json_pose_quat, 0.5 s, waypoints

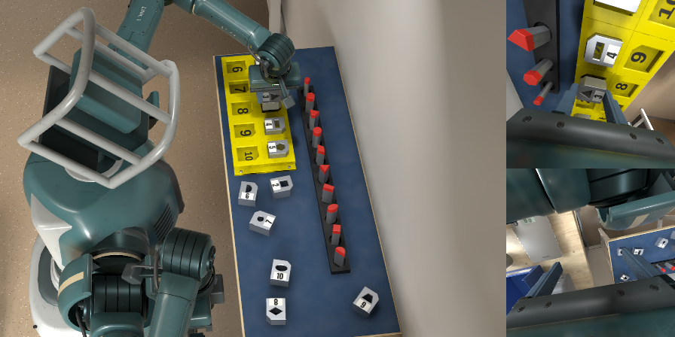R 180 -281 304, 0 0 -100, 0 100 0, 110. L 383 392 37, 0 25 -97, -100 0 1, 46. Base. Camera 218 -812 1429, 6 58 -81, 99 -11 -1
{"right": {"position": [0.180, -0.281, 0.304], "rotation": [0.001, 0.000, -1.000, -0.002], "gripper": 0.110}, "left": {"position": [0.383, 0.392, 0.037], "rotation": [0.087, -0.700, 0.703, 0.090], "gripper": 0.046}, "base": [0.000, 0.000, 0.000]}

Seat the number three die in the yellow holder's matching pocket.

{"left": {"position": [0.382, 0.393, 0.026], "rotation": [0.093, -0.700, 0.702, 0.090], "gripper": 0.036}}
